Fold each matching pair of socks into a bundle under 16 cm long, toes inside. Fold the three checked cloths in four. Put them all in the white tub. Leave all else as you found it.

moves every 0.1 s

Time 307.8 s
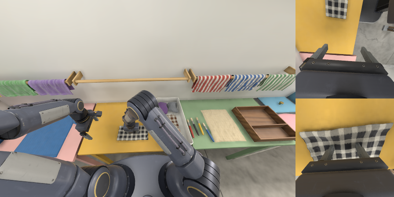C549 R472704334500600500600500502071e498576307 L420649317501600500504500400108e423539258 E497549

R501504499
L501500500
R501503499 L501500500
R501503499500500500497
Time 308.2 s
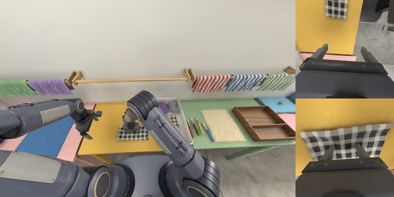C549 R472704334500600500600500502071e498576307 L420649317501600500504500400108e423539258 E497549

hold
hold
hold
R501502499500500500497
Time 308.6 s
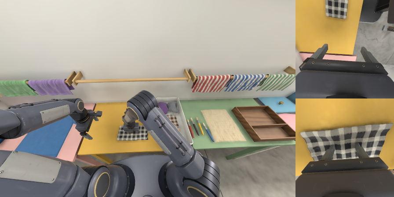C549 R472704334500600500600500502068e498576307 L420649317501600500504500400108e423539258 E497549

hold
R501503499500500500497
hold
R502503498500500500497
